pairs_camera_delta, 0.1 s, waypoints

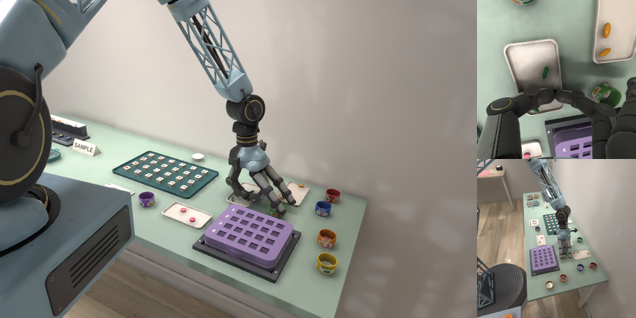R 35 119 989, 6 93 37, 82 17 -55, 0, tips 0 -15 158, 30 122 159, 0 8 160, -30 122 159. Camera 552, 6 -90 -44

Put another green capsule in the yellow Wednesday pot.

position x=+0 y=+0 z=+0 rotation rx=-0.1 ry=-0.3 rz=+0.0 grip=+1 thumb thumb_x=+0 thumb_y=+1 thumb_z=-1 index index_x=+0 index_y=-5 index_z=+5 middle middle_x=+0 middle_y=-3 middle_z=-2 ring ring_x=+0 ring_y=-5 ring_z=+4
